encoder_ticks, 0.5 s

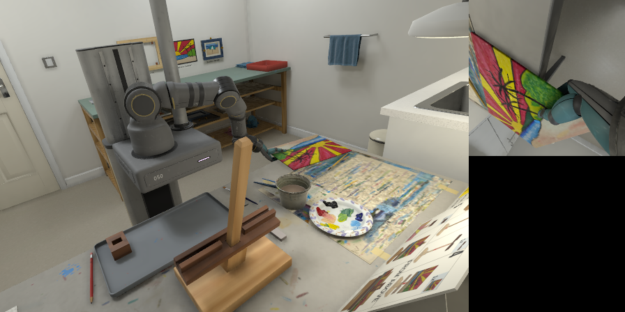R joints -73 88 33 80 32 -60 139, 100 557 3, 50 87 8, 4 6 -100, 0, tips 12 35 104, 18 44 105, 1 45 105. Torso joints 584. Base. Camera 868 -223 551, -75 49 -45, 59 80 -10
1223,3053,2426,2961,2413,1366,3625,0,12,35,104,18,44,105,1,45,105,584,0,0,2048

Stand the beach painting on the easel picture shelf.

1153,3020,2370,2969,2462,1238,3519,0,18,68,82,16,23,92,4,33,98,584,0,0,2048
